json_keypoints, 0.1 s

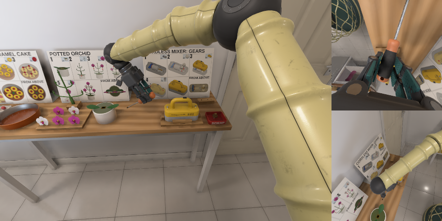R 709 194 142, 1 -53 -85, 99 -9 7, 32. Camera 136 13 515, 78 12 -61, 16 -99 0
{"arm": {"points": [707.3, 257.6, 243.9, 682.9, 196.5, 140.2, 734.7, 191.8, 143.9]}}

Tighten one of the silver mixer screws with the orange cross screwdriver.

{"arm": {"points": [698.1, 262.0, 247.6, 697.0, 185.4, 152.8, 739.1, 191.6, 156.9]}}
